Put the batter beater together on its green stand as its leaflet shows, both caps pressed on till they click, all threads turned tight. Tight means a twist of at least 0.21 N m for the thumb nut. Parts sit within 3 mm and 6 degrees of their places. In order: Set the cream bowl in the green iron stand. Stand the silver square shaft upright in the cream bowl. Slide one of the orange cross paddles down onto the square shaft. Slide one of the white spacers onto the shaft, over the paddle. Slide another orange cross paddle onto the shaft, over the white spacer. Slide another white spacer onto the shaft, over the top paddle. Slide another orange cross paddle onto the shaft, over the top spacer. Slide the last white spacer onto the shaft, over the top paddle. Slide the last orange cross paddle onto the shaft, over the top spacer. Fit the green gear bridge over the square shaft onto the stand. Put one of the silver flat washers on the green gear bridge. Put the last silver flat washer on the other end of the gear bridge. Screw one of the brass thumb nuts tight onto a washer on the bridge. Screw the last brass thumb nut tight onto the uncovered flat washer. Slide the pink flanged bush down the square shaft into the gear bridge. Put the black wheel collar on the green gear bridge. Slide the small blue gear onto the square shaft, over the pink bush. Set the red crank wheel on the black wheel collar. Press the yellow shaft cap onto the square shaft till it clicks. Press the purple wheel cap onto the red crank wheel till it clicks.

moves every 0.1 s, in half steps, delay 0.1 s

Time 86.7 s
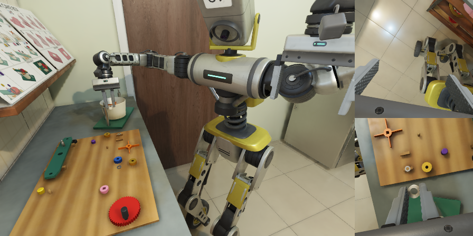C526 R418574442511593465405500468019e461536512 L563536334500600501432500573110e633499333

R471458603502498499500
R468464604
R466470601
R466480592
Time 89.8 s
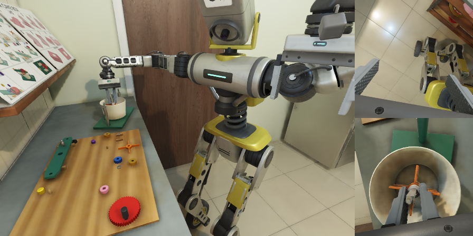C526 R407587477512593466405500467019e469538517 L563536334500600500432500573110e633498332

R500502500500500500509
hold
hold
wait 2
R501478497
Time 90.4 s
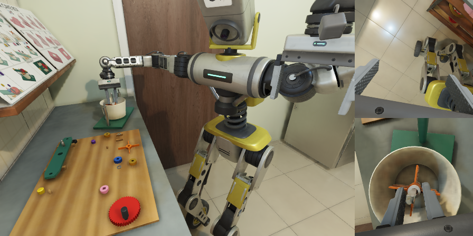C526 R407587477512593466405500467028e469538517 L563536334500600500432500573110e633498332

R503458492
R509456476
R518466457e497506497
R531482432e500508500
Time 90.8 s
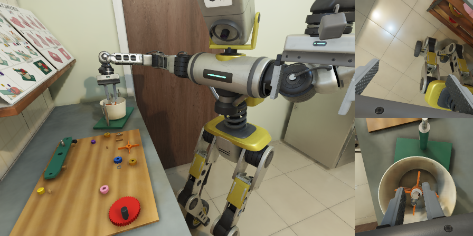C526 R409579472512593466405500467028e469538517 L563536334500600500432500573110e633498332

R541498414499502498500e500502500
R548514406e497498499
R551522407497502499490e494498496
R552528411e490502493
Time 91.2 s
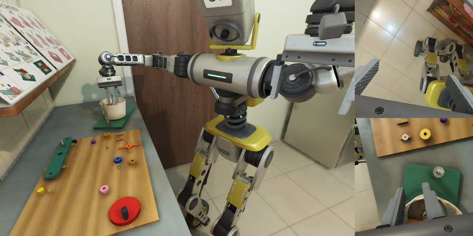C526 R418581452512593466405500469018e468538516 L563536334500600500432500573110e633498333

R554532410498502501500
R553532408498502501500
R551532409
R551530409499502498500
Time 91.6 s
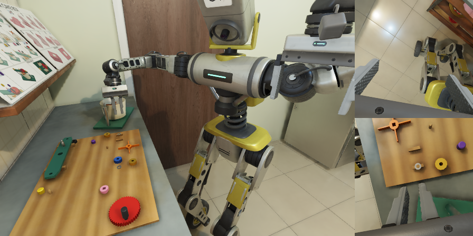C526 R430587433511593465405500470018e463537513 L563536334500600500432500573110e633498332

R552532411499504498500
R548536415
R542540422498502501500
R530542440
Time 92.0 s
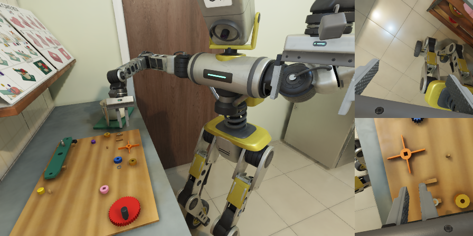C526 R440595415511593465404500472018e451536504 L563536334500600500432500573110e633498332

R519540463
R508524483
R502508495
hold
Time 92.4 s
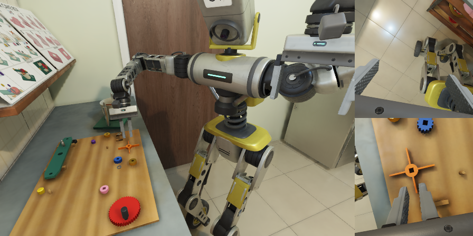C526 R442601410510593464404500472018e447536499 L563536334500600500432500573110e633498332

hold
R500514496499498498500
R500528491
R500530491498498501500
R501524493
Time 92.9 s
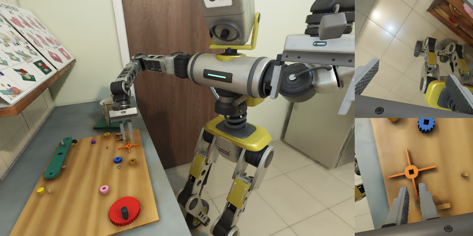C526 R442604408511593464404500471018e446537497 L563536334500600500432500573110e633498332

R503514497
hold
R500500500
R500500500500500500482
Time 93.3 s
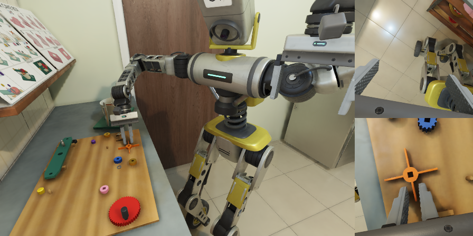C526 R443607408511592464404500470018e446537497 L563536334500600500432500573110e633498332

hold
hold
hold
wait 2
R496478506
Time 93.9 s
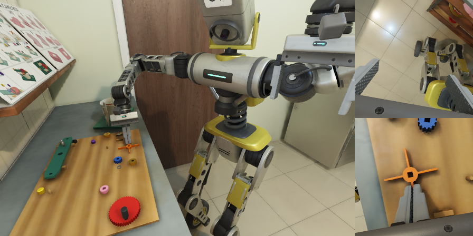C526 R443607408511592464404500471002e446537497 L563536334500600500432500573110e633498332

R493456514
R484448538500504500500
R475452562502508499500
R467456583500510500500
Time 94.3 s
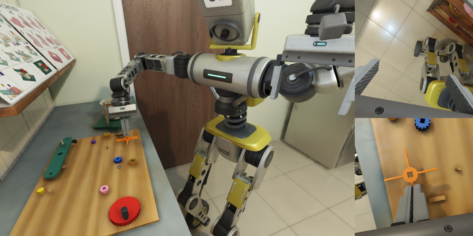C526 R439597415510593463404500473002e452536504 L563536334500600501432500573110e633498332

R462458591500512500500e573508561 Le500500500
R462458596500512500500
R461456594500510500500
R461454594502510499500
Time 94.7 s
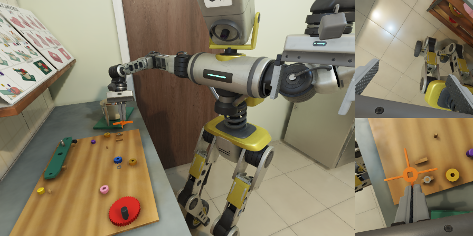C526 R431588435507592462402499481002e468537516 L563536334500600501432500573110e633498332

R460452592502512499500
R459450590500512500500e539512518
R458448589500512500500e524514509
R456448588500510500500
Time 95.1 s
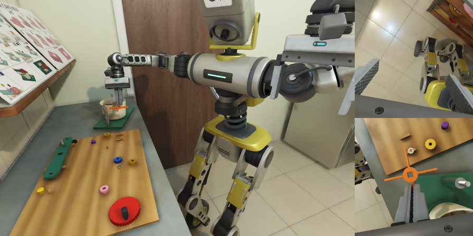C526 R423577455503592462400500490002e476540520 L563536334500600501432500573110e633498332

R454450588502510499500
R452454589502512499500
R451460586500512500500
R454474573501510502500e484496494
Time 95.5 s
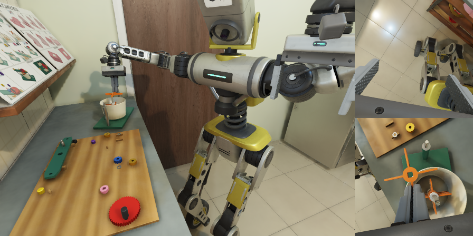C526 R413567474501592461400500498002e476538520 L563536334500600500432500573110e633498332

R462490556503508501500e482498493
R473510538e491504495
R486524522e500500500
R493520510e503500501
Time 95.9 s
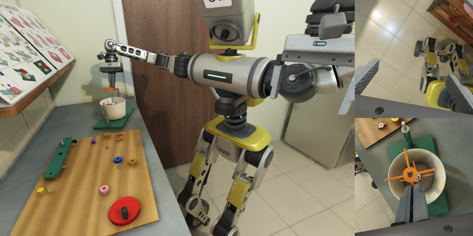C526 R407568483499592462400500501002e474538520 L563536334500600500432500573110e633498332

hold
hold
hold
R499504498
R499508498
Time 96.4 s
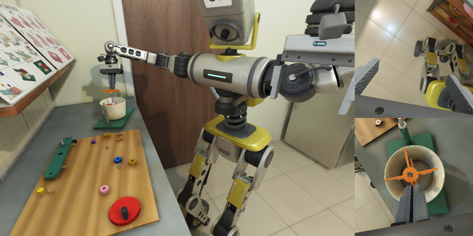C526 R407569484499593462400500502002e475539520 L563536334500600500432500573110e633498332

R500512500
R500514500
R500510500
hold
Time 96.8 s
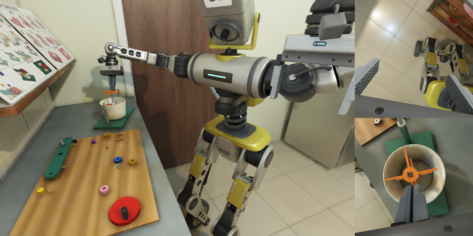C526 R407571483499593462400500502002e475539520 L563536334500600500432500573110e633498332

hold
hold
R500508500
R500518500
R500532500
